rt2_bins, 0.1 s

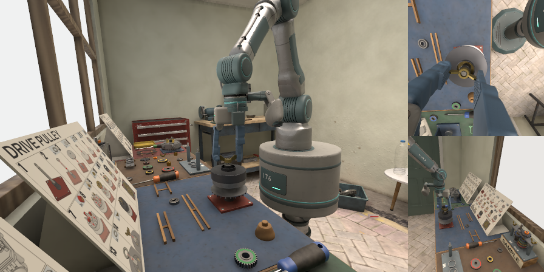R 454 145 141, -1 -1 -100, -90 43 0, 50. Base. Camera 789 606 300, -44 -88 -16, -89 46 -5

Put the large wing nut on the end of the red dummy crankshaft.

0 130 130 128 129 126 92 142 128 128 128
